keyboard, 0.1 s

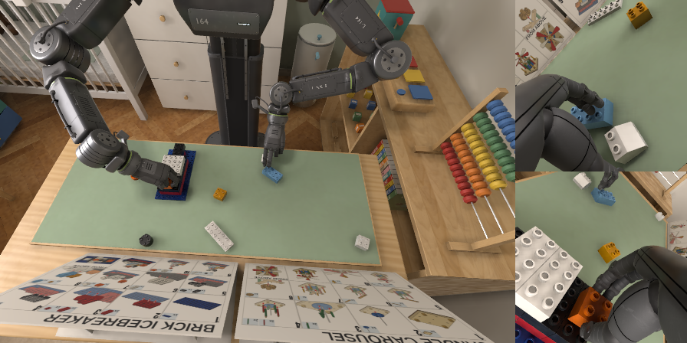R -254 623 332, 1 100 1, 100 -1 -4, 26, tips 11 19 104, 19 57 105, 4 58 105, -9 36 47, -18 35 43. L 56 651 460, 0 100 0, 15 0 99, 76, tips 13 5 104, 20 -83 105, 5 -84 105, -8 -34 55, -18 -33 50. Base. Camera 700, 2 86 51, 100 -3 0

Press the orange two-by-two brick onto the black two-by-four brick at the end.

R> d1 w1 x15
